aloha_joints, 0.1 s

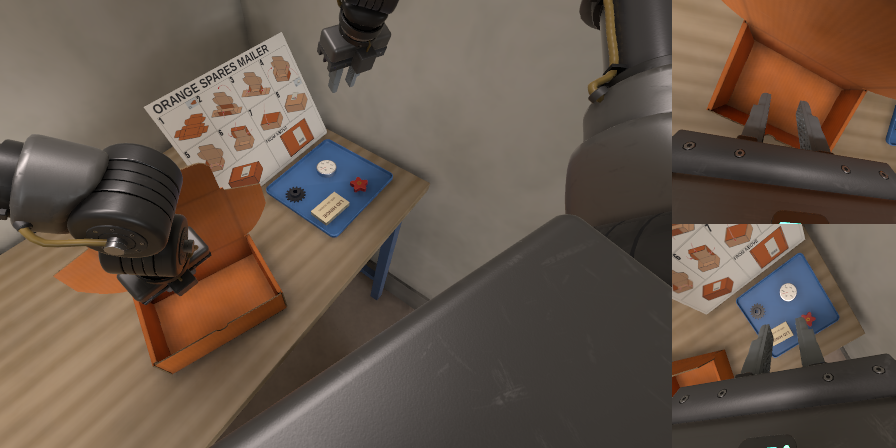R joints 116 47 -111 101 -72 -1 -35, 602 -365 326, 38 -1 -92, -3 -100 0, 28. L joints 107 -4 -119 118 -71 -14 45, 457 55 184, 36 10 -93, 26 -97 0, 32. Torso joints 801. Base. Camera 109 -44 686, 49 -30 -82, -53 -85 0
[1.870, -0.073, -2.085, 2.064, -1.232, -0.245, 0.788, 0.29, 2.028, 0.822, -1.934, 1.766, -1.263, -0.024, -0.609, 0.26, 0.801, 0.000, 0.000, 0.000]

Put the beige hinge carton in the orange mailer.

[1.871, -0.077, -2.084, 2.067, -1.234, -0.245, 0.793, 0.29, 2.027, 0.823, -1.934, 1.768, -1.263, -0.026, -0.608, 0.26, 0.801, 0.001, 0.000, 0.075]
